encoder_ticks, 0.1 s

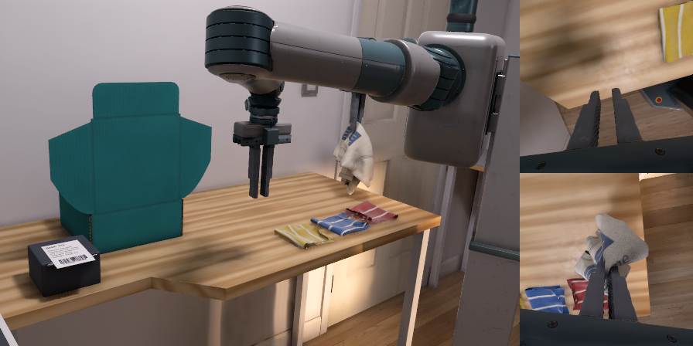R joints 106 73 -100 140 -84 90 106, 387 -346 252, 0 0 -100, -64 -77 0, 6. L joints 108 63 -119 140 -95 76 46, 398 301 182, 0 0 -100, -50 -87 0, 18. Torso joints 788. Base. Camera -129 1293 547, 45 -85 -27, -87 -48 6
3251,2884,909,3643,1098,3069,3253,6,3276,2768,699,3645,971,2911,2567,18,788,0,0,2048

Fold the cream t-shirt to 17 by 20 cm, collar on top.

3251,2883,908,3643,1098,3070,3254,4,3275,2768,699,3645,970,2911,2567,18,788,0,0,2048
